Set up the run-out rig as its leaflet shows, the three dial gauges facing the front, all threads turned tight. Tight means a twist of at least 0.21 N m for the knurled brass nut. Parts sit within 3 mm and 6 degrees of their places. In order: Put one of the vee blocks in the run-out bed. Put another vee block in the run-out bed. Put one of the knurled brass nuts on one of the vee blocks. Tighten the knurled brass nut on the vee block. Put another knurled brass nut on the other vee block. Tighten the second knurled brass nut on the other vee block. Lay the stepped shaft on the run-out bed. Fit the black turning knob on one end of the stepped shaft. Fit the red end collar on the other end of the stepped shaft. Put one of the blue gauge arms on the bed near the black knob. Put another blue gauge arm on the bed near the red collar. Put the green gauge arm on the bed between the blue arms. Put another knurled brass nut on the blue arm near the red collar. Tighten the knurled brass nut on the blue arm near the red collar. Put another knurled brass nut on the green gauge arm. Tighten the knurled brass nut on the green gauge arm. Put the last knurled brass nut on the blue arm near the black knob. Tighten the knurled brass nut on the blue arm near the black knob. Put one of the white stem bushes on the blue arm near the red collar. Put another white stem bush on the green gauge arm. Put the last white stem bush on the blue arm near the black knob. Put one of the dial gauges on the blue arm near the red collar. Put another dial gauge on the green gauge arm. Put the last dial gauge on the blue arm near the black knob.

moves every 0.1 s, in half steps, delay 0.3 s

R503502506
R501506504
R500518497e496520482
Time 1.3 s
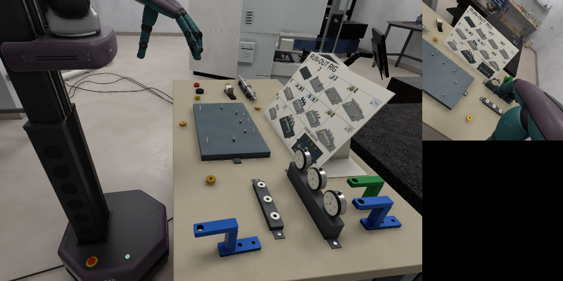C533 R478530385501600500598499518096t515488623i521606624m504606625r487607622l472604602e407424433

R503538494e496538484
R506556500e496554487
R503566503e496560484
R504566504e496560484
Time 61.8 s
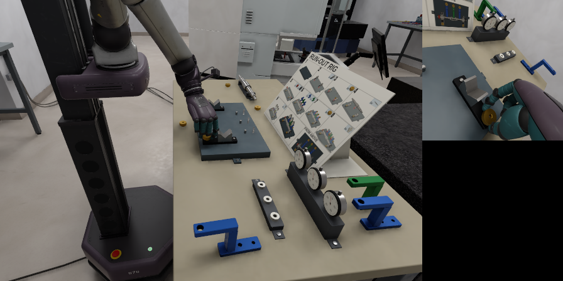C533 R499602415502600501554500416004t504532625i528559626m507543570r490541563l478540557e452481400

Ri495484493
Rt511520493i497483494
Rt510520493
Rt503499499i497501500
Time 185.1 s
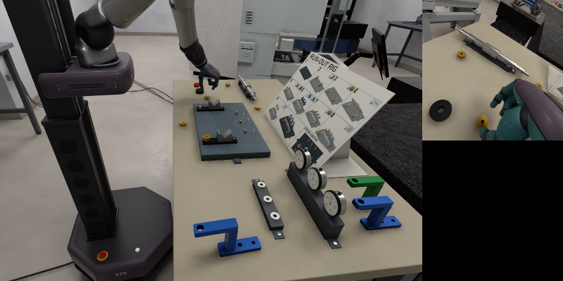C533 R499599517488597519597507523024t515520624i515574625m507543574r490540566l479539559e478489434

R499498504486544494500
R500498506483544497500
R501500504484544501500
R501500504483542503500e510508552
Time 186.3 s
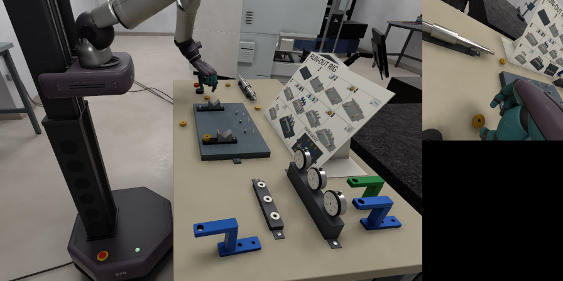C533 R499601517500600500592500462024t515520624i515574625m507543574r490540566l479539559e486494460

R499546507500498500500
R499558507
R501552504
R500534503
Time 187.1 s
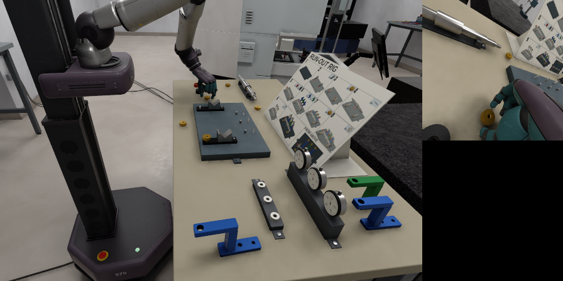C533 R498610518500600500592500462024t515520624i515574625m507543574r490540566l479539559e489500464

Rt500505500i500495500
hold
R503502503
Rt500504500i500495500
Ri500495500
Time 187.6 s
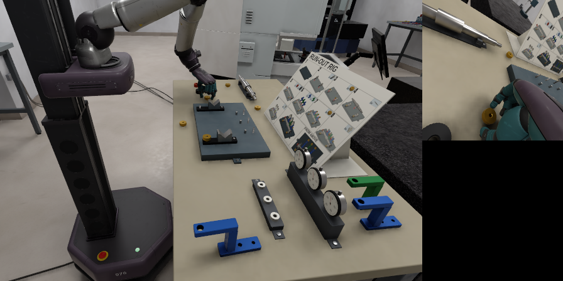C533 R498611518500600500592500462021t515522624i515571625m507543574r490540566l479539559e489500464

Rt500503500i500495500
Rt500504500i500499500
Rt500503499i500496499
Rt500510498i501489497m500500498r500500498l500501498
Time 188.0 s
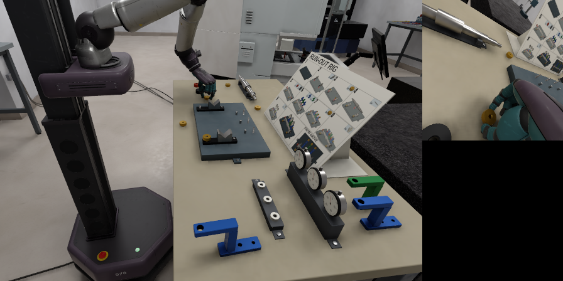C533 R499611518500600500592500462014t515526624i515566626m507543574r490540566l479539559e489500464

Rt501515496i502483495m500500497r500500497l501500497
Rt501516495i503483494m500500497l501501497
Rt502517495i503483494m500500497r500500497l501501498
Ri503483495m500500497r500500497l501500498
Rm500500497l500500498
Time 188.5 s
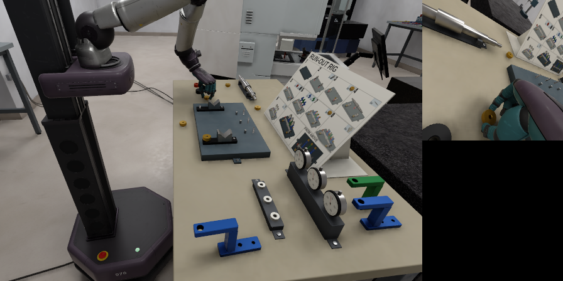C533 R499611518500600500592500462011t515528624i515564625m507544571r490540563l479539557e489500464

Rt501518495m500500497r500500497l500500498
hold
Rm500500498l501498500
Rt502517495
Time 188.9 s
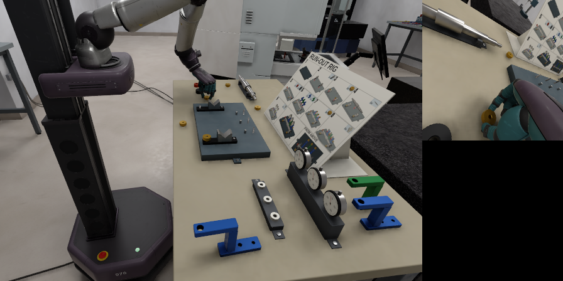C533 R499611518500600500592500462011t515528624i516564625m507544568r490540561l479540555e489500464

hold
hold
Rl501500500
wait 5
R499482499500502500500
R492462489500506500500e487470476
R469450463500518500500
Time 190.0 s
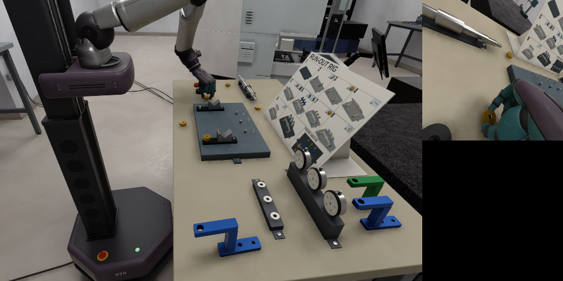C533 R499611518500600500592500462011t515528624i516564625m507544566r490540559l480538554e489500464

R445454433499532501500
R434462411499542501500
R437464399499546501500
R461466392500548500500e469456429
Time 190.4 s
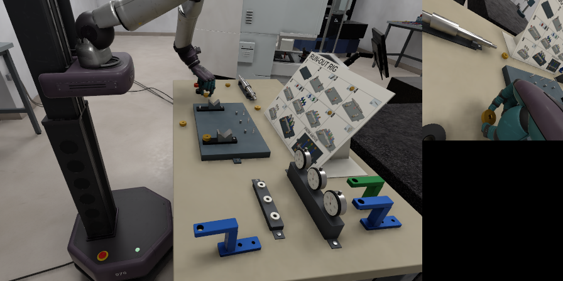C533 R497605516500600500591500459011t515528624i516564626m507544566r490540559l480538554e487497461

R488466388500548500500e462456414
R516466383499548501500e452456401
R533470386499544501500e445458405
R534492407499536501500
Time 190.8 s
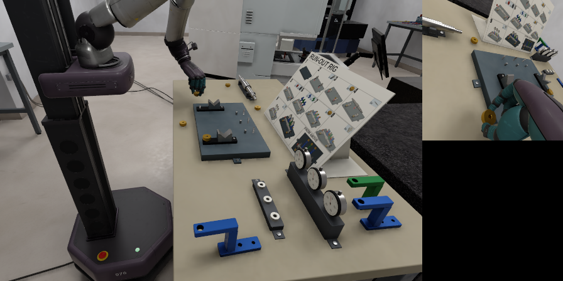C533 R486599499500600500578500437011t515528624i516564626m507544566r490540559l480538554e483489453

R527514436499526501500
R514522469
hold
hold
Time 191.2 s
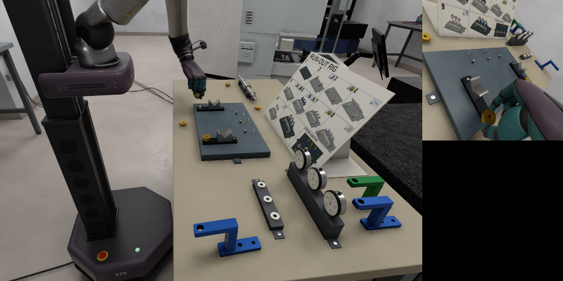C533 R490594478500600500557501418011t515528624i516564626m507544566r490540559l480538554e475483436

R501502501499500499500
hold
hold
R503502503
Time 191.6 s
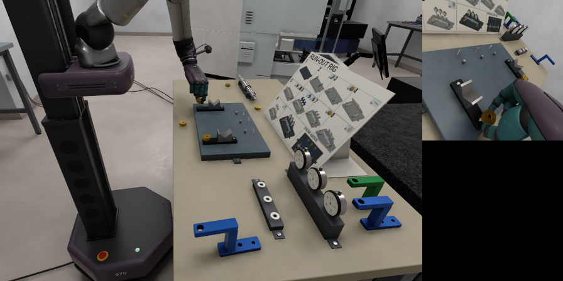C533 R491596476499600500554501416011t515528624i516564626m507544566r490540559l480538554e476484436

R503506503501500499500
R504512501
R503514500
R503514500
R503512503
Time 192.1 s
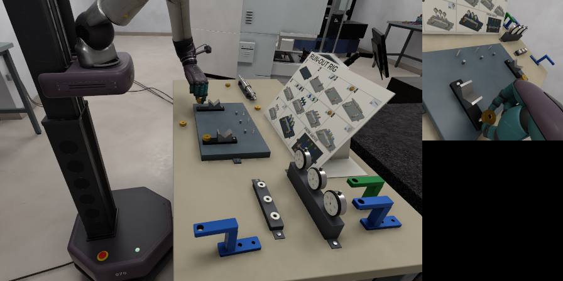C533 R492596475500600500554500416011t515528624i516564626m507544566r490540559l480538554e476484436

R501514504499500499500
R501514504
R501516501
R501514501
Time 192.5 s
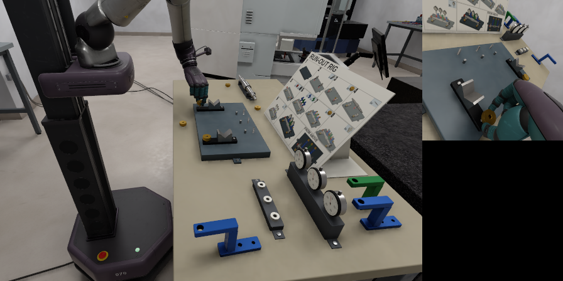C533 R492598475500600500554500416011t515528624i516564626m507544566r490540559l480538554e477485436

hold
R503506503
hold
hold
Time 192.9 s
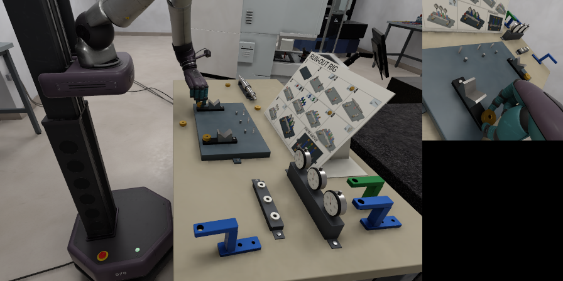C533 R492601475501600500554499416011t515528624i516564626m507544566r490540559l480538554e478487437

Rt500506499i500494498m499500508r500500506l499501505
Rt501512497i501488496m499500505r500501504l499501503
Rt502518495i503482494m500501501r500501500l500502500
Rm500500497l501501497
Ri503483495m500500497
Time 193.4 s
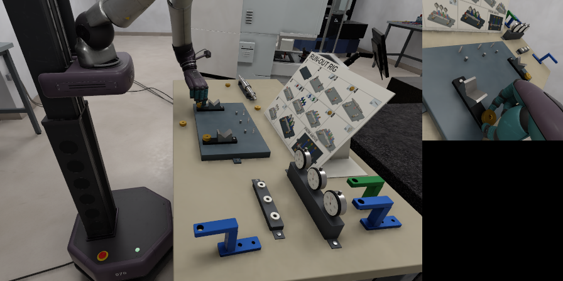C533 R492601475501600500554499416012t515527624i515564625m506543570r490540562l479538557e479488437

Rm500500497r500500497l500501498
hold
Rt502516496i502484495m500500501r500500501l500500501
Rt500502499i500499499m500500503r500500503l501499502
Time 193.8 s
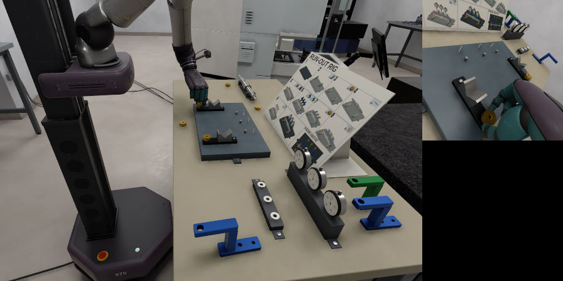C533 R492601475501600500554499416012t515527624i516563625m506544568r490541560l479540555e479488437

Rt500495500i501505500m500500504r500500504l501499503
Rt496496500i504504500m500500504r500500503l501499503
Rt490500500i510500500r500500503
Rt485505500i513495500m500500503l500500502
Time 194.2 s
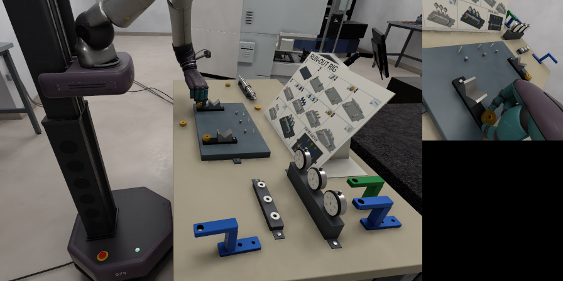C533 R492601475501600500554499416013t515526624i516564625m506544568r491541561l479540555e479488437

Rt486508500i512493500r500500502
Rt494509500i505491499l500500501
Rt505513500i497488498m500500501
Rt513516498i491484495r500500501l500500501
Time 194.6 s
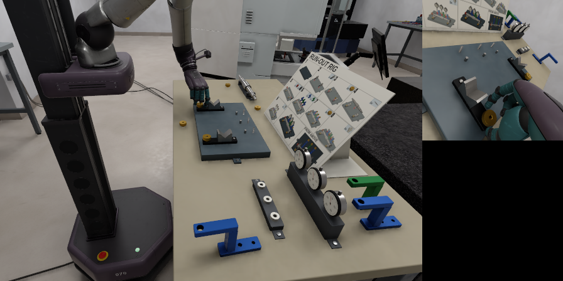C533 R492601475501600500554499416013t503526624i528564626m506544572r491541564l479539558e479488437

Rt517511499m500500501
Rr500500501
Rt516511498
Rt515513497i493487494r500500501
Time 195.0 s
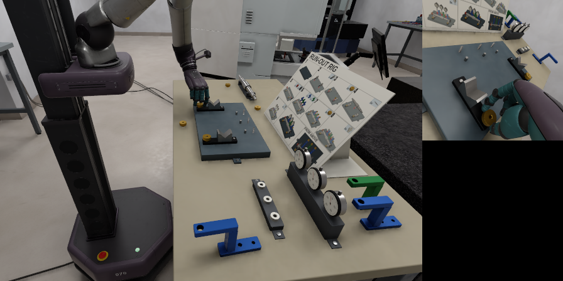C533 R492601475501600500554499416002t501533624i529557625m506544574r491541566l479539559e479488437

Rt515514495i492486493m500501501
Rt515516495i492486493l501500501
Rt514517494i493485493
Rt513519494
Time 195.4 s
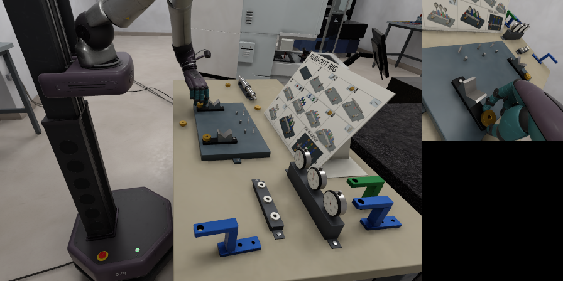C533 R492601475501600500554499416008t506529625i526559626m506544574r491541567l479539560e479488437

Ri497483494
Rt504500500i497501500
Rt502498499i498503500
Rt501496499i500505500
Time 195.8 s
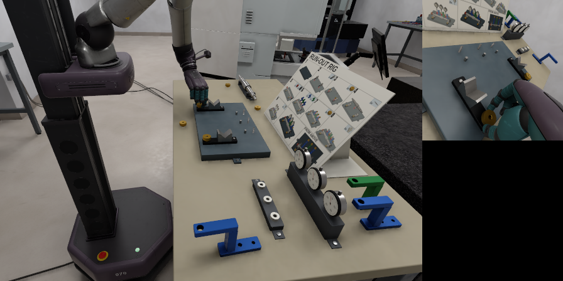C533 R492601475501600500554499416012t514527625i517563626m506545575r491541567l480539560e479488437

Rt499497499i502503499
Rt492499500i508501500
Rt485504500i513497500
Rt484508500i515493500
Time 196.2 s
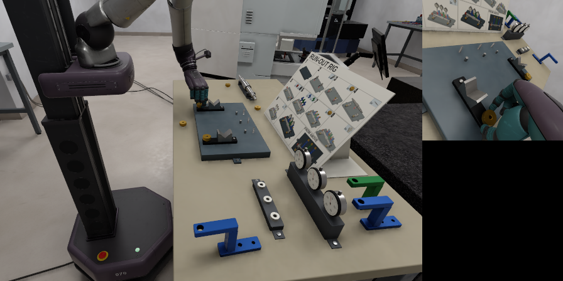C533 R492601475501600500554499416017t516524624i515567626m506545575r491541567l480539560e479488437

Rt490509500i509492500
Rt501511500i501489499
Rt510515499i493485496
Rt514517498i490483494
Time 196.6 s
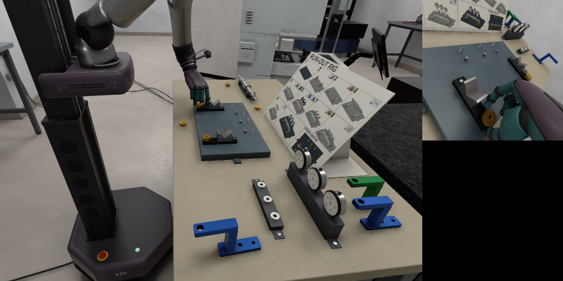C533 R492601475501600500554499416011t500528624i530563626m506545575r491541567l480539560e479488437

Rt516511499i492488495
Rt516511498
Rt516512497
Rt515514496i493487494
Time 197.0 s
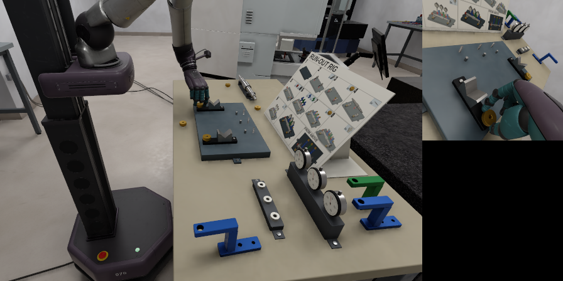C533 R492601475501600500554499416003t501533625i529557625m506545575r491541567l480539560e479488437

Rt514515495i492486493
Rt515517495
Rt514518494i495484493
Rt512520493i497483493
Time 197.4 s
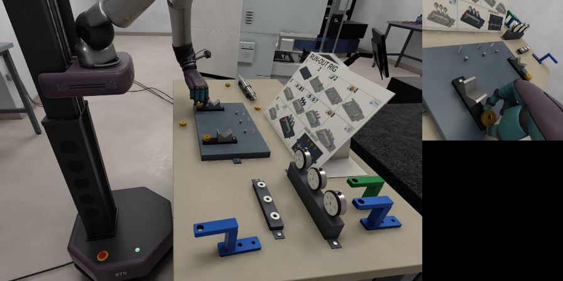C533 R492601475501600500554499416009t507528625i524561626m506545575r491541567l480539560e479488437

hold
Rt502499499i497502500
Rt500496500i499504500
Rt499496500i500505500
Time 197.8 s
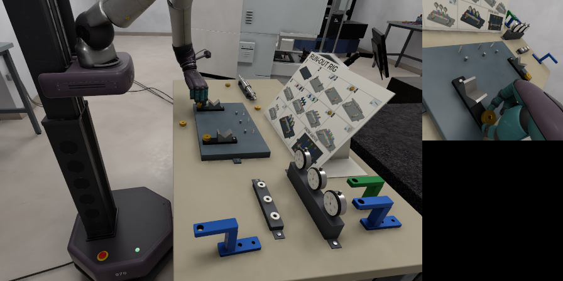C533 R492601475501600500554499416012t516527625i516563626m506545575r491541567l480539560e479488437

Rt494498500i505503500
Rt488501500i512499500
Rt484506500i516494500
Rt486508500i512492500
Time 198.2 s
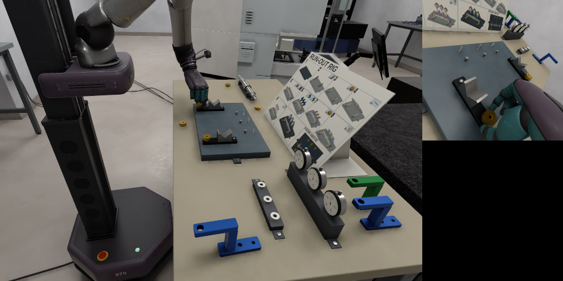C533 R492601475501600500554499416018t515523625i516568626m506545575r491541567l480539560e479488437

Rt496511500i504490499
Rt507514499i495486497
Rt514517497i491483494
Rt516511498i492487495
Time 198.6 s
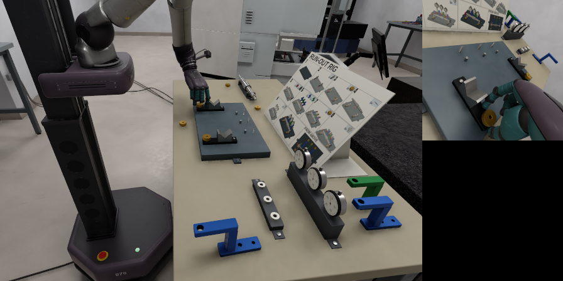C533 R492601475501600500554499416010t499529625i532561626m506545575r491541567l480539560e479488437

hold
R503502503t516511498i492488494
Rt515513497i492487494
Rt515514496
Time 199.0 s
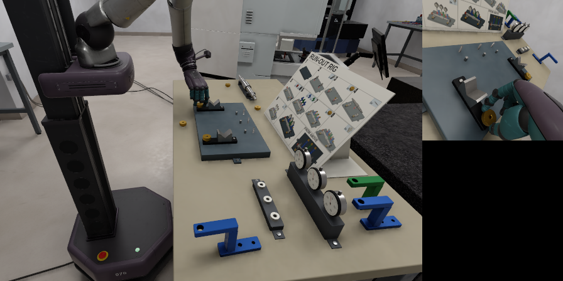C533 R492601475501600500554499416004t503532625i529557625m506545575r491541567l480539560e479488437

Rt515516494i493486493
Ri494485493
Rt513519494i494484493
Rt511520494
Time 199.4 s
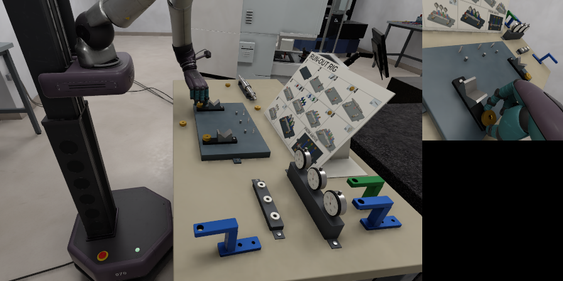C533 R492601475501600500554499416009t506529625i525560626m506545575r491541567l480539560e479488437

Rt504500500i496501500
Rt502497499i499503500
Rt501496499i500505500
Rt498497500i503503500
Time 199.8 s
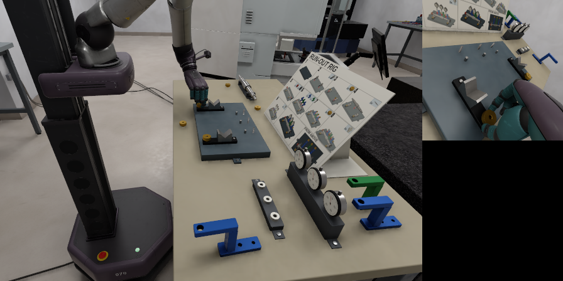C533 R492601475501600500554499416012t515527625i515563625m506545575r491541567l480539560e479488437

Rt490500500i509500500
Rt484504500i514496500
Rt484508500i514492500
Rt492509500i508492500
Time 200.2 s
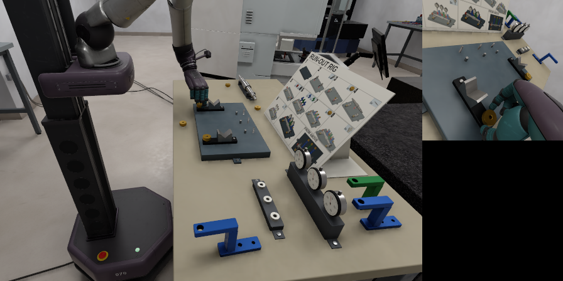C533 R492601475501600500554499416019t513523624i519568626m506545575r491541567l480539560e479488437

Rt503513500i499488498
Rt512516498i492484495
Rt514516497i490483494
Rt515510499i492488495
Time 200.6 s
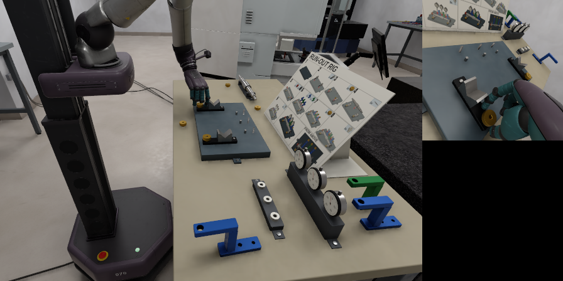C533 R492601475501600500554499416007t499531625i532560626m506545575r491541567l480539560e479488437

Rt516510499
Rt516512497i493487494
Rt515514496i493487493
Rt515516495i493486493
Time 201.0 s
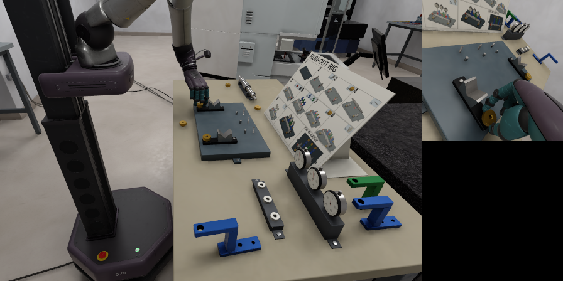C533 R492601475501600500554499416004t502532625i528557626m506545575r491541567l480539560e479488437

Rt514517494i494485493
hold
Rt511520493i497482493
Ri499482494
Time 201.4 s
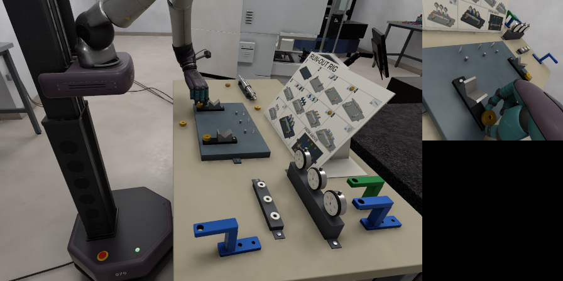C533 R492601475501600500554499416010t509528625i522562626m506545575r491541567l480539560e479488437

Rt503499500i497502500
Rt501496500i499505500
Rt499496500i501504500
Rt493498500i506502500
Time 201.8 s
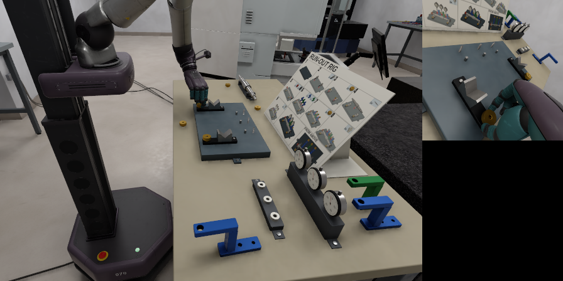C533 R492601475501600500554499416013t516527625i515564626m506545575r491541567l480539560e479488437

Rt487502500i513498500
Rt483507500i515493500
Rt488509499i511492499
Rt498511499i502490498
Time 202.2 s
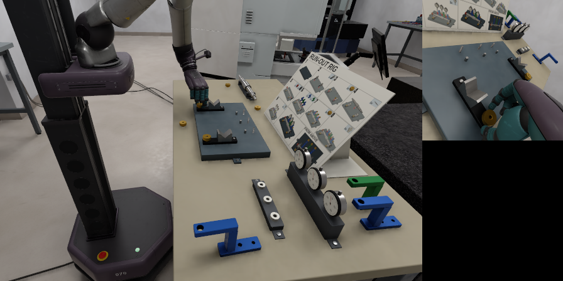C533 R492601475501600500554499416018t512523625i519567626m506545575r491541567l480539560e479488437

Rt509514498i494486496
Rt514516498i491483495
Rt516510499i492487496
hold
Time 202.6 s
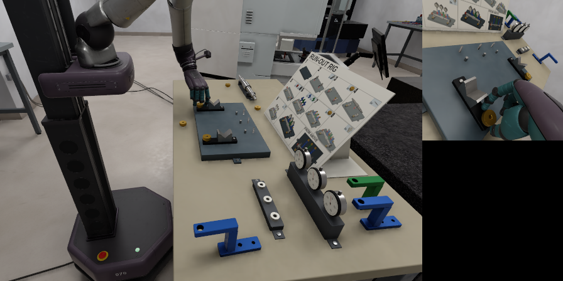C533 R492601475501600500554499416004t499533624i531557625m506545575r491541567l480539560e479488437

Rt516511498i492488494
Rt515513496
Rt515515495i493486493
Rt515516494i493486493
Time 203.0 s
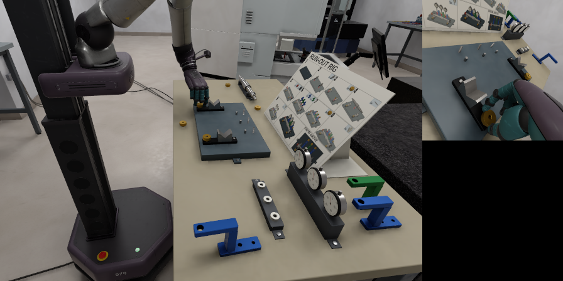C533 R492601475501600500554499416005t503531625i528557626m506545575r491541567l480539560e479488437

Rt514517494i493485493
Rt513519494
Rt511520494i498482494
Rt504500500i497501500
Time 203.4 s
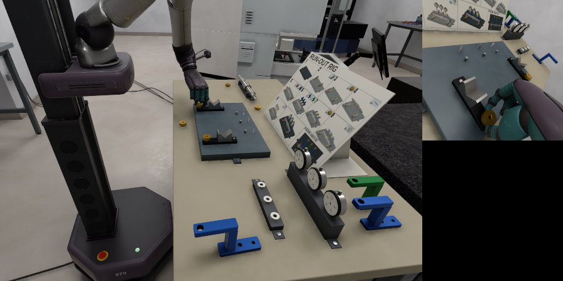C533 R492601475501600500554499416010t509528624i522561626m506545575r491541567l480539560e479488437

Rt502497500i498504500
Rt501496500i499505500
Rt496497500i504503500
Rt489500500i510500500
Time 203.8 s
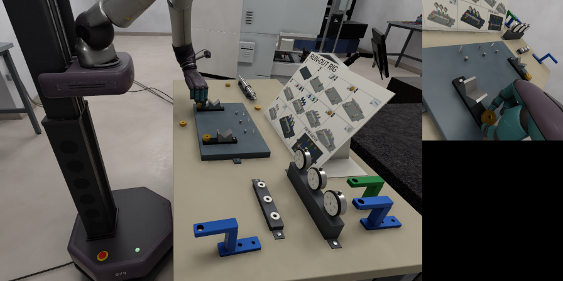C533 R492601475501600500554499416014t516526625i516564626m506545575r491541567l480539560e479488437

Rt484505500i515495500
Rt485508500i513492500
Rt494510499i506491499
Rt505513499i497487497
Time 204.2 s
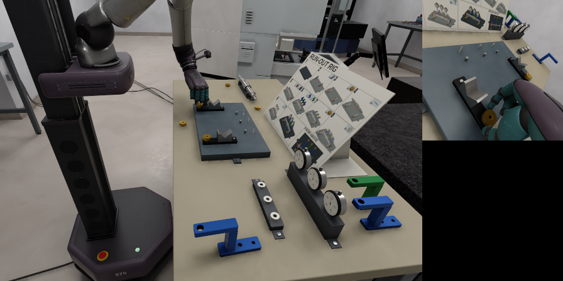C533 R492601475501600500554499416017t506524625i525566626m506545575r491541567l480539560e479488437

Rt513517498i491483495
Rt516511499
hold
Rt516511498i493488494
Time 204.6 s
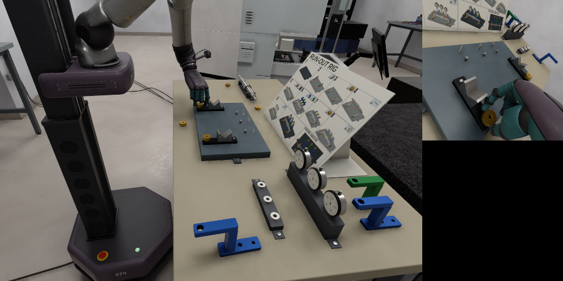C533 R492601475501600500554500416002t500533624i530556625m506545575r491541567l480539560e479488437

R503504503t515513497i492487494
Rt515514496i492487493
Rt515516495i492486493
Rt514517494i493485493
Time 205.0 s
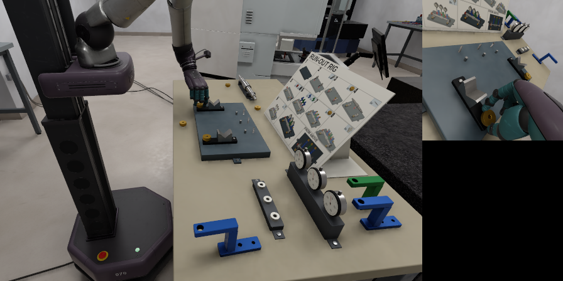C533 R492601475501600500554499416005t504531625i528557626m506545575r491541567l480539560e479488437

Rt514518493
Rt511520493
Rt504500500i497501500
Rt502498500i497503500
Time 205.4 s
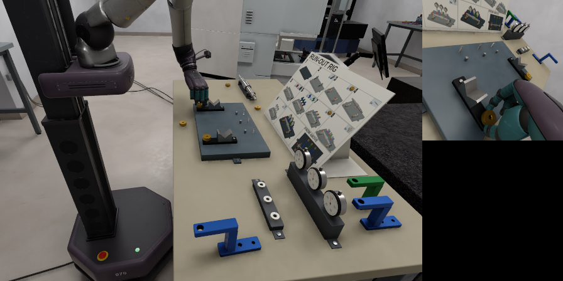C533 R492601475501600500554499416011t511527625i519562626m506545575r491541567l480539560e479488437

Rt502496500i498505500
Rt499497499i501503499
Rt492499500i508501500
Rt485504500i513497500
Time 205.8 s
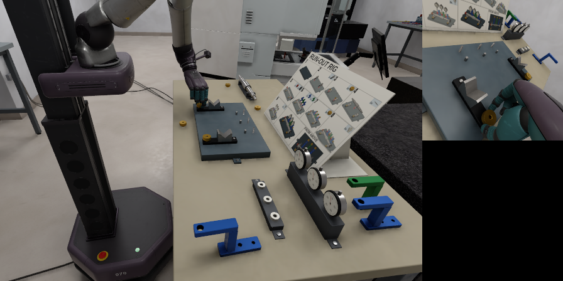C533 R492601475501600500554499416015t516525625i515565626m506545575r491541567l480539560e479488437

Rt484508500i515493500
Rt490509500i509492500
Rt501511499i501489498
Rt510515498i493485496
